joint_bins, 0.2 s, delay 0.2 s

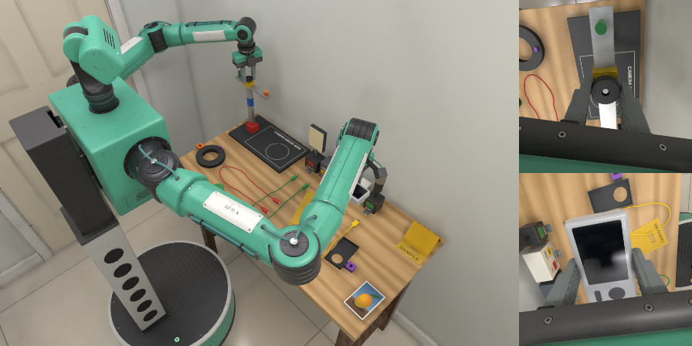R joints 102 80 -94 103 -86 96 -68, 510 -512 307, 0 0 -100, -100 -3 0, 57. L joints 89 32 -81 85 87 -98 129, 663 162 294, 0 1 -100, 97 -24 0, 31. Torso joints 657. Base. Camera -130 -926 1158, 41 55 -73, 77 -64 -4

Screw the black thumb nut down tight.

128 128 128 128 128 128 128 110 129 128 127 128 129 129 37 3 128 128 128 128
